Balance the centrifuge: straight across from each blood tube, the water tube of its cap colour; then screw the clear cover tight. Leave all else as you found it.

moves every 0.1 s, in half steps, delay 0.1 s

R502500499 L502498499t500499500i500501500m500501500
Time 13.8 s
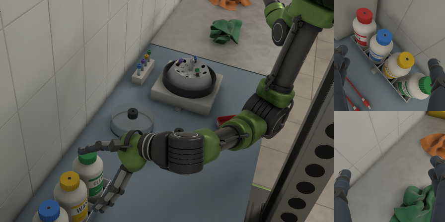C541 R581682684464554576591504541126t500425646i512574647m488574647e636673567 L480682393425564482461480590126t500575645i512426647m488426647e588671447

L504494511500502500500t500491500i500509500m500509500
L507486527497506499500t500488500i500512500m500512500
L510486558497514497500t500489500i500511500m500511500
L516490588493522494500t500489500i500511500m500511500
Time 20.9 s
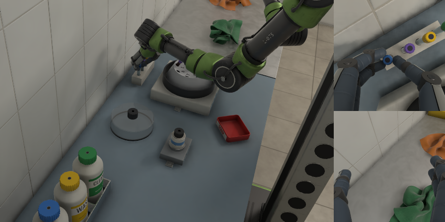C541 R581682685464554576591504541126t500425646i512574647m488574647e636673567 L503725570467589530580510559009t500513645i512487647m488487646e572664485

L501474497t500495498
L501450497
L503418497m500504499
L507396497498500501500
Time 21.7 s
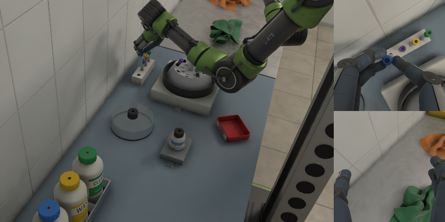C541 R581682685464554576591504541126t500425646i512574647m488574647e636673567 L506705570466590528580513559008t500512644i512487646m488488646e573665485

L615422480464486512500
L627436479460486514500
L633450477458486515500
L633458477460486514500
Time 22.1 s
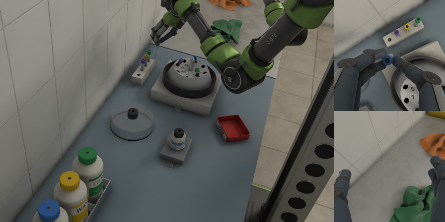C541 R582682685464554576591504541126t500425646i512574647m488574647e636673567 L521692567459591510575528560008t500512644i512487646m488488646e580666486

L633472477468488511500
L626486475473490509500
L610498478
L585506481491496504500
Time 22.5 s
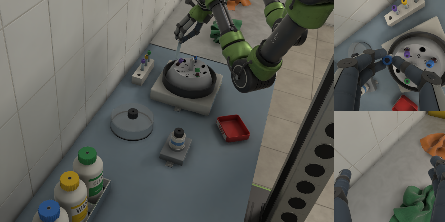C541 R582682685464554576591504541126t500425646i512574647m488574647e636673567 L542687563453588490569544558007t500512644i512487646m488488646e588668487

L555508487
hold
hold
L504500499499500498500
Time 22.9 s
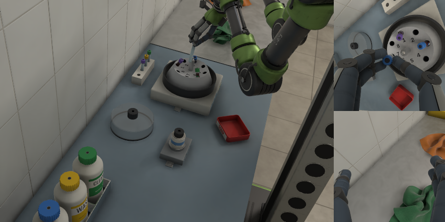C541 R582682685464554576591504541126t500425646i512574647m488574647e636673567 L552688561452586485567547557007t500512644i512487646m488488646e592669485

hold
L501498497
L500502496498500501500
L499518487496498501500
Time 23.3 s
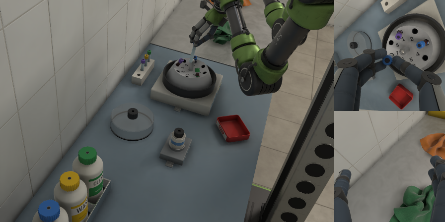C541 R581682685464554576591504541126t500425646i512574647m488574647e636673567 L553688561452587485568547557007t500512644i512487646m488488646e592669485

L497538482494498502500
L494556474494496502500
L493564471
L493558473496498501500
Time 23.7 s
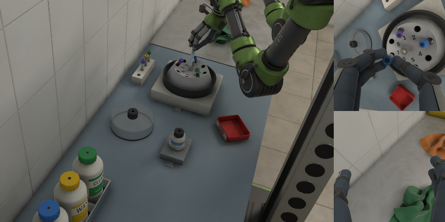C541 R582682685464554576591504541126t500425646i512574647m488574647e636673567 L552693559452586482567549556007t500512644i512487646m488488646e592669483

L494552474
L495550476
L492554475
L493554473
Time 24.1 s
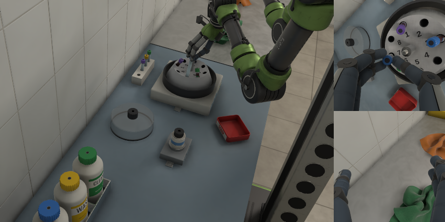C541 R581682685464554576591504541126t500425646i512574647m488574647e636673567 L551701555451585480566550556007t500512644i512487646m488488646e594671478

L491550473
L496536480
L497520488
hold
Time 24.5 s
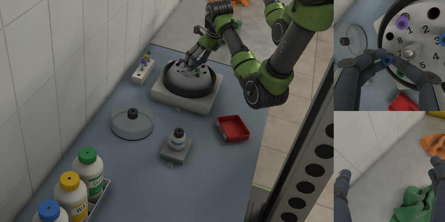C541 R581682685464554576591504541126t500425646i512574647m488574647e636673567 L550709552451585480566550556007t500512644i512487646m488489646e595671474

hold
hold
hold
L501498497501498502500t500497499i500504499m500502499
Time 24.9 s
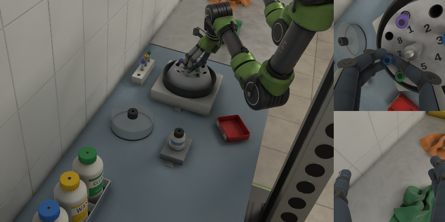C541 R581682685464554576591504541126t500425646i512574647m488574647e636673567 L549711551451585480566550556007t500512644i512487646m488489646e595672473

Lt500499500i500501500m500501500
Lt500501500i500499500m500499500
L504496499500502500500t500502500i500498500m500498500
L507480501t500503500i500496500m500496500
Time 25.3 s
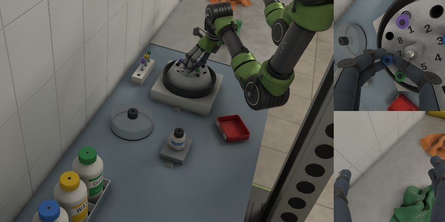C541 R581682685464554576591504541126t500425646i512574647m488574647e636673567 L549710551451585480565551557010t500514645i512486646m488488646e595672473

L509458505t500505500i500495500m500494500
L507428508502500499500t500507500i500494500m500493500
L500408511504502499500
L473410519513506495500
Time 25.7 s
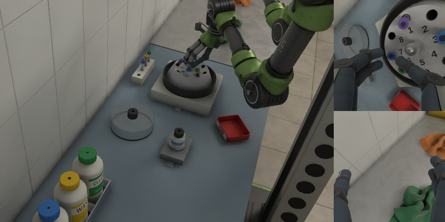C541 R581682685464554576591504541126t500425646i512574647m488574647e636673567 L550704552451585481566550556021t500520645i512481646m488481646e595671475

L443430529524510490500
L418466537533514487500i500499500m500499500
L403500543540516486500
L398524545542518485500
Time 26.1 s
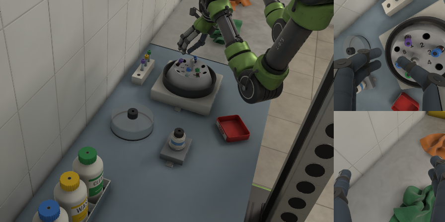C541 R582682685464554576591505541126t500425646i512574647m488574647e636673567 L542694558455589494571540558025t500522645i512479646m488479646e591670479

L394534547542518487500
L394542547540518488500
L395552549536516488500
L400560547530512490500
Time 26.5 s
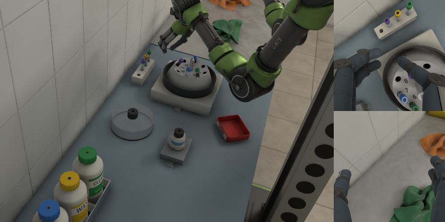C541 R581682685464554576591504541126t500425646i512574647m488574647e636673567 L526700566463591518579521557026t500522645i512479646m488479646e585669480

L410568545523508493500
L426564536516506496500
L445556529
L467536515
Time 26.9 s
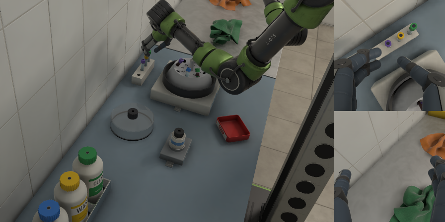C541 R581682685464554576591504541126t500425646i512574647m488574647e636673567 L512710574468590530583511555026t500522645i512479646m488479646e576666484

hold
L496506500
hold
hold
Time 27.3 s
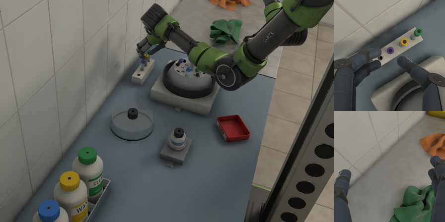C541 R582682685464554576591504541126t500425646i512574647m488574647e636673567 L509714575468590531583510555026t500522645i512479646m488479646e573664487

hold
L497510503
L494522511
L490538517
L489550520
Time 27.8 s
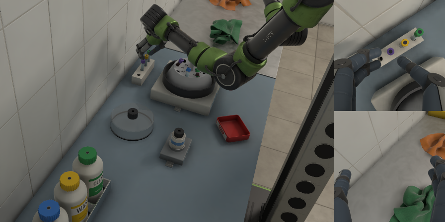C541 R581682685464554576591504541126t500425646i512574647m488574647e636673567 L508715576468590531583511555026t500522645i512479646m488479646e572664487

L491552514
L495546509
L499530503
hold
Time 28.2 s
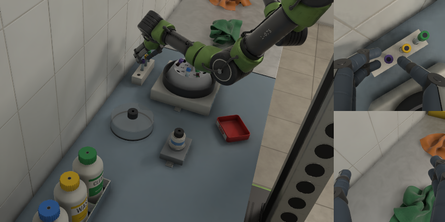C541 R581682685464554576591504541126t500425646i512574647m488574647e636673567 L507723579468590531583511555026t500522645i512479646m488479646e570662490

hold
L501500497
hold
hold
Lt500497500i500504500m500503500
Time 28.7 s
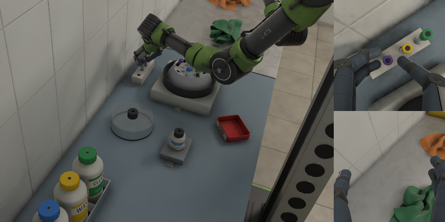C541 R582682685464554576591504541126t500425646i512574647m488574647e636673567 L507725579468589531583511555026t500522645i512479646m488479646e570662490

Lt500490500i500511500m500510500
Lt500498500i500502500m500502500
Lt500499501i500502500m500502500
Lt500496501i500504500m500505500
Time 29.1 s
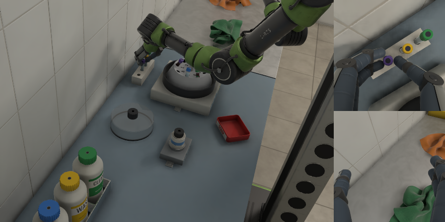C541 R581682685464554576591504541126t500425646i512574647m488574647e636673567 L506725579468589531583511555015t500517645i512484647m488484646e570662490

Lt500496500m500504500
Lt500495500m500505500
Lt500497498i500502499m500502499
Lt500493497i500504498m500504498
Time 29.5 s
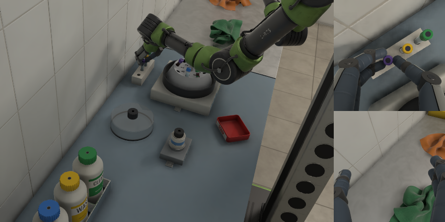C541 R581682685464554576591504541126t500425646i512574647m488574647e636673567 L506725579468589531583511555009t500514646i512488647m488487647e570662490

Lm500504498
L501494497i500505498m500505498
L501476497
L501450497
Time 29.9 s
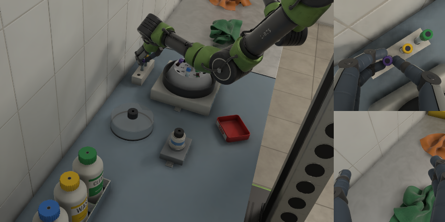C541 R581682685464554576591504541126t500425646i512574647m488574647e636673567 L506725579468590531583511555007t500512645i512488646m488488646e570662490

L501418497i500504499
L503390497
L507372495500498500500
L514364492499496496500
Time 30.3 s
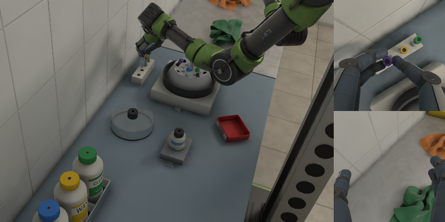C541 R581682685464554576591504541126t500425646i512574647m488574647e636673567 L507712579468589531583510555007t500512645i512489646m488488646e570662490

L533368485494492490500
L556376478490486480500
L578396469485480474500
L595416462481474469500
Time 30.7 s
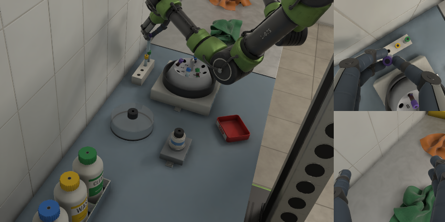C541 R581682685464554576591504541126t500425646i512574647m488574647e636673567 L512692577472592527581507558007t500512645i512489646m488488646e570662490

L604434458480472465500
L610446456478470461500
L615460454478472461500
L619476452479474463500
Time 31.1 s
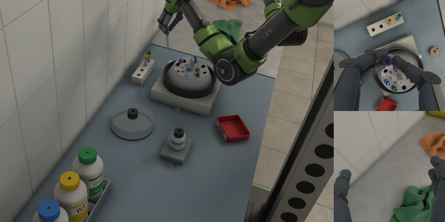C541 R582682685464554576591504541126t500425646i512574647m488574647e636673567 L528682571486598514572500569007t500512645i512489646m488488646e573663491

L617508453482478471500
L610534456487484477500
L590552462492490486500
L570554470
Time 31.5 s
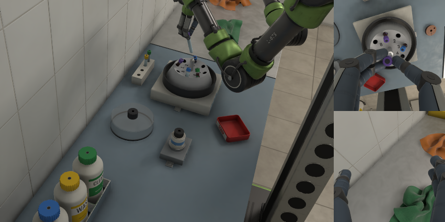C541 R581682685464554576591504541126t500425646i512574647m488574647e636673567 L546683564501600504563497577007t500512645i512489646m488488646e579666487

L544540480
hold
hold
hold
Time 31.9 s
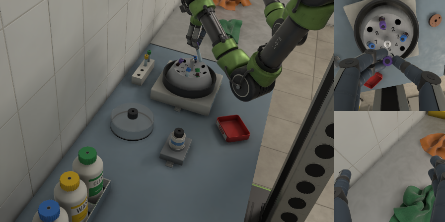C541 R582682685464554576591504541126t500425646i512574647m488574647e636673567 L553689561503600503562496578007t500512645i512489646m488488646e585669481

hold
hold
L509516494497500499500
L515532494495500498500
L522548491494500496500
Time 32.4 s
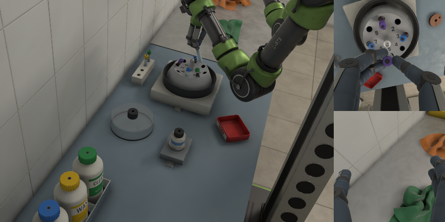C541 R581682685464554576591504541126t500425646i512574647m488574647e636673567 L553690561503600503562496578007t500512645i512489646m488488646e586669480

L525554492
L524550490497500497500
L522546491
L522544491
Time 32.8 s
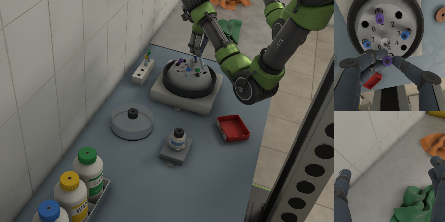C541 R581682685464554576591504541126t500425646i512574647m488574647e636673567 L556698560505600500562497578007t500512645i512489646m488488646e588670478

L522548489
L523550488
L522548489
L516534491
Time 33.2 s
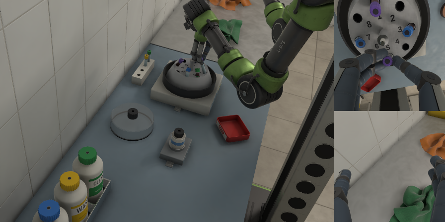C541 R581682685464554576591504541126t500425646i512574647m488574647e636673567 L560705559505600499562497578007t500512645i512489646m488488646e591671475

L510520494
hold
L503502497
hold
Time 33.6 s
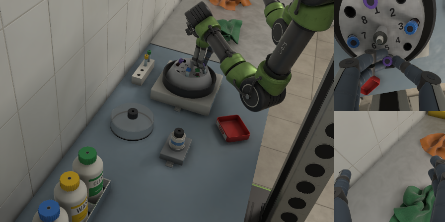C541 R582682685464554576591504541126t500425646i512574647m488574647e636673567 L562709558505600499562497578007t500512645i512489646m488488646e592671472

Lt500496499m500506498
Lt500497499i500502499m500504499
L501498497500498500500t500499500i500501500m500501500
Lt500501500i500499500m500499500
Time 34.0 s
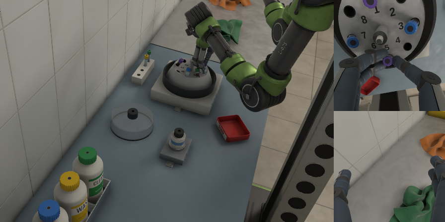C541 R581682685464554576591504541126t500425646i512574647m488574647e636673567 L562710558505600499562497578007t500513645i512489646m488488646e592672472

Lt500502500i500498500m500498500
L501496497t500503500i500496500m500497500
L501478497t500504500i500495500m500496500
L500456500503502501500t500507500i500492500m500494500
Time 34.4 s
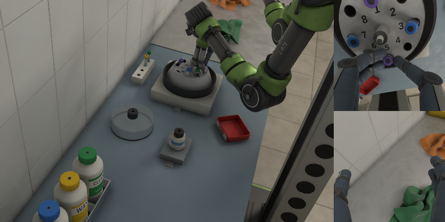C541 R581682685464554576591504541126t500425646i512574647m488574647e636673567 L562709558505600499561497579013t500515645i512486646m488485646e592672472

L488434507504508505500
L474426517507514508500m500496500
L454446529512524513500t500502500
L437476542516532517500
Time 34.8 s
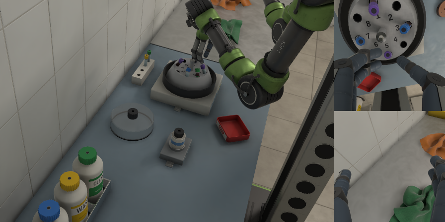C541 R582682685464554576591504541126t500425646i512574647m488574647e636673567 L559700560503600502565497576025t500521645i512480646m488480646e591671475

L425502549519538520500
L419514552522540523500
L418520552522540523500
L418522552522540523500
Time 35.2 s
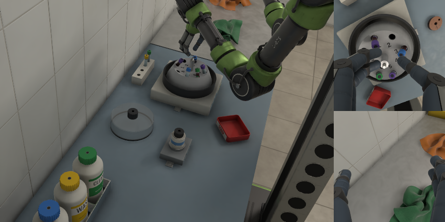C541 R581682685464554576591504541126t500425646i512574647m488574647e636673567 L548700568494599512579498562026t500522645i512479646m488479647e585669481

L418522554522540523500
L418524554522540523500
L417524555522540523500
L413528557520540524500
